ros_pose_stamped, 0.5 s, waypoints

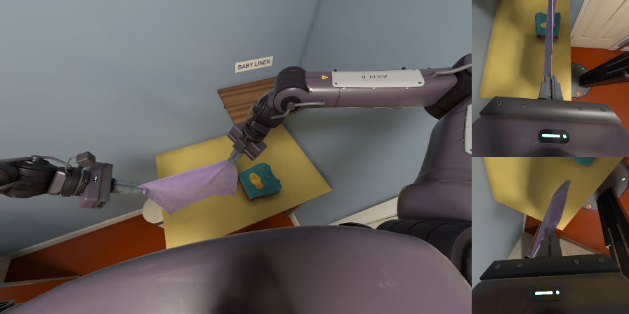R 411 -54 390, -4 47 -88, -78 -57 -27, 2. L 362 253 386, 9 -61 -78, -99 -15 0, 2. Base. Camera 124 -12 841, 54 -10 -83, -18 -98 0
right_pose: {position: {x: 0.4111, y: -0.0539, z: 0.3901}, orientation: {x: -0.877, y: 0.415, z: 0.121, w: 0.213}}
right_gripper: {position: 0.0018}
left_pose: {position: {x: 0.3621, y: 0.2532, z: 0.3863}, orientation: {x: 0.716, y: -0.616, z: 0.249, w: 0.214}}
left_gripper: {position: 0.0018}
base: {forward: 0.0000, left: 0.0000, turn_left: 0.000}

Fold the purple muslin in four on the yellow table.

right_pose: {position: {x: 0.3834, y: -0.0600, z: 0.3663}, orientation: {x: -0.874, y: 0.423, z: 0.118, w: 0.208}}
right_gripper: {position: 0.0000}
left_pose: {position: {x: 0.3347, y: 0.2505, z: 0.3653}, orientation: {x: 0.720, y: -0.614, z: 0.248, w: 0.209}}
left_gripper: {position: 0.0001}
base: {forward: 0.0000, left: 0.0002, turn_left: 0.000}
